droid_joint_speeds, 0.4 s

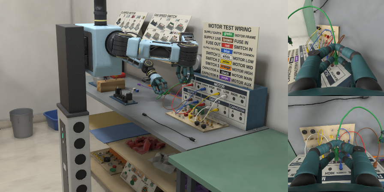R joints 82 39 -79 102 85 -96 -28, 468 -131 1015, -1 0 -100, -1 100 0, 0, tips 18 -4 130, 19 6 130, -19 12 131, -19 -9 131. L joints 64 54 -93 93 136 -39 -85, 469 91 896, 5 -82 -56, -4 56 -83, 0, tips 18 3 132, 19 -6 132, -19 -10 130, -19 11 130. Torso joints 746. Base. Camera -537 -1624 1437, 44 86 -27, 89 -45 1

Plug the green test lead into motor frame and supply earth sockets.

[0.01, -0.03, -0.01, -0.02, -0.01, 0.00, -0.02, 1.00, 0.000, 0.000, 0.000, 0.000, 0.000, 0.000, 0.000, 0.000, 0.000, 0.000, 0.000, 0.000, -0.04, -0.54, 0.08, -0.82, 0.15, -0.25, -0.23, 1.00, 0.000, 0.000, 0.000, 0.000, 0.000, 0.000, 0.000, 0.000, 0.000, 0.000, 0.000, 0.000, 0.003, 0.000, 0.000, 0.000]
